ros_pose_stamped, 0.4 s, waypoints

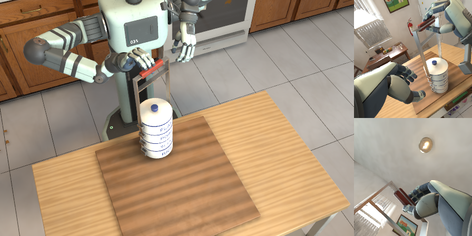R 544 -99 439, 92 40 -2, 2 -1 100, 14, tips 12 24 104, 19 50 105, 3 51 104, -11 52 102. L 434 33 351, 1 -44 -90, -100 0 -1, 34, tips 13 -16 104, 18 -62 106, 4 -63 106, -10 -63 102. Base. Camera 1329 -343 1239, -56 24 -79, 38 92 1
right_pose: {position: {x: 0.5445, y: -0.0985, z: 0.4390}, orientation: {x: 0.397, y: 0.592, z: 0.590, w: 0.380}}
right_gripper: {position: 0.0138}
right_thumb: {thumb_x: 0.0121, thumb_y: 0.0244, thumb_z: 0.1043}
right_index: {index_x: 0.0188, index_y: 0.0503, index_z: 0.1049}
right_middle: {middle_x: 0.0033, middle_y: 0.0512, middle_z: 0.1043}
right_ring: {ring_x: -0.0108, ring_y: 0.0517, ring_z: 0.1015}
left_pose: {position: {x: 0.4336, y: 0.0326, z: 0.3509}, orientation: {x: 0.686, y: -0.691, z: 0.163, w: 0.158}}
left_gripper: {position: 0.0343}
left_thumb: {thumb_x: 0.0128, thumb_y: -0.0158, thumb_z: 0.1044}
left_index: {index_x: 0.0178, index_y: -0.0625, index_z: 0.1055}
left_middle: {middle_x: 0.0037, middle_y: -0.0629, middle_z: 0.1055}
left_ring: {ring_x: -0.0104, ring_y: -0.0630, ring_z: 0.1020}
base: {forward: 0.0000, left: 0.0000, turn_left: 0.000}

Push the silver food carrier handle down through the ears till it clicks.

right_pose: {position: {x: 0.5439, y: -0.0983, z: 0.3658}, orientation: {x: 0.397, y: 0.591, z: 0.590, w: 0.380}}
right_gripper: {position: 0.0001}
right_thumb: {thumb_x: 0.0157, thumb_y: 0.0617, thumb_z: 0.0853}
right_index: {index_x: 0.0168, index_y: 0.0290, index_z: 0.0942}
right_middle: {middle_x: 0.0037, middle_y: 0.0428, middle_z: 0.1008}
right_ring: {ring_x: -0.0105, ring_y: 0.0483, ring_z: 0.1007}
left_pose: {position: {x: 0.4332, y: 0.0324, z: 0.3510}, orientation: {x: 0.687, y: -0.691, z: 0.162, w: 0.158}}
left_gripper: {position: 0.0342}
left_thumb: {thumb_x: 0.0129, thumb_y: -0.0159, thumb_z: 0.1044}
left_index: {index_x: 0.0178, index_y: -0.0626, index_z: 0.1055}
left_ring: {ring_x: -0.0104, ring_y: -0.0622, ring_z: 0.1019}
base: {forward: 0.0001, left: 0.0000, turn_left: 0.000}
